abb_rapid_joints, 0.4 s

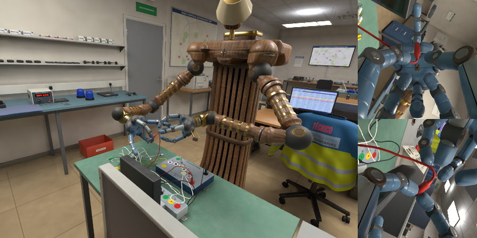R joints 49 44 -73 88 114 -73 -49, 668 -18 275, -12 96 -25, 40 28 88, 4, tips 0 -12 163, 115 0 177, -1 12 163, -116 0 177. L joints 58 59 -121 136 -25 -58 -32, 612 -10 298, 85 -48 -23, 53 78 32, 38, tips 0 29 179, 29 0 179, 0 -28 179, -29 0 179. Torso joints 398. Base. Camera 1219 665 661, -70 -65 -30, -69 72 5
T_ROB_R: MoveAbsJ [48.7,44.0,-72.9,88.2,113.9,-73.3,-49.0], vmax, fine, tool0;
T_ROB_R: g_MoveTo 3.8;
T_ROB_R: Set_thumb [0.0,-11.6,162.6];
T_ROB_R: Set_index [115.2,0.2,176.9];
T_ROB_R: Set_middle [-0.9,11.8,162.6];
T_ROB_R: Set_ring [-115.8,0.1,177.4];
T_ROB_L: MoveAbsJ [57.9,58.7,-121.1,136.0,-24.8,-57.9,-32.3], vmax, fine, tool0;
T_ROB_L: g_MoveTo 37.9;
T_ROB_L: Set_thumb [0.0,29.0,178.6];
T_ROB_L: Set_index [28.6,0.1,179.1];
T_ROB_L: Set_middle [-0.3,-28.5,179.1];
T_ROB_L: Set_ring [-28.8,0.1,178.9];
Set_torso [398.1];
Set_base [0.0,0.0,0.0];

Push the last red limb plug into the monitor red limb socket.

T_ROB_R: MoveAbsJ [48.8,44.0,-72.9,88.3,113.9,-73.3,-49.0], vmax, fine, tool0;
T_ROB_R: g_MoveTo 0.0;
T_ROB_R: Set_thumb [0.0,2.6,150.2];
T_ROB_R: Set_index [115.3,0.2,176.8];
T_ROB_R: Set_middle [0.1,-11.5,142.0];
T_ROB_R: Set_ring [-115.7,0.1,177.4];
T_ROB_L: MoveAbsJ [57.0,58.7,-119.1,130.0,-25.3,-50.2,-29.8], vmax, fine, tool0;
T_ROB_L: g_MoveTo 27.6;
T_ROB_L: Set_thumb [0.0,24.0,178.6];
T_ROB_L: Set_index [22.7,0.0,179.1];
T_ROB_L: Set_middle [-0.3,-22.5,179.1];
T_ROB_L: Set_ring [-23.6,0.1,178.9];
